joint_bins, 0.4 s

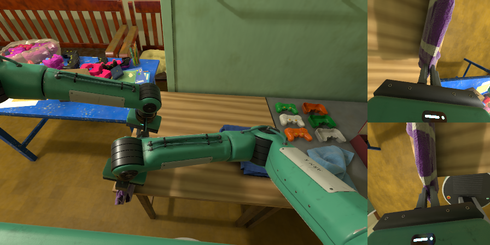R joints 62 -4 -88 108 54 -87 109, 339 214 894, 8 30 -95, 0 -95 -30, 9. L joints 94 36 -113 110 81 -87 -105, 522 207 896, 0 30 -95, 0 95 30, 8. Torso joints 652. Base. Head 5 49. Camera 134 8 1440, 66 5 -75, 8 -100 0

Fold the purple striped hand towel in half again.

119 158 128 155 116 143 126 10 122 98 128 115 130 114 145 11 128 128 128 128 128 128
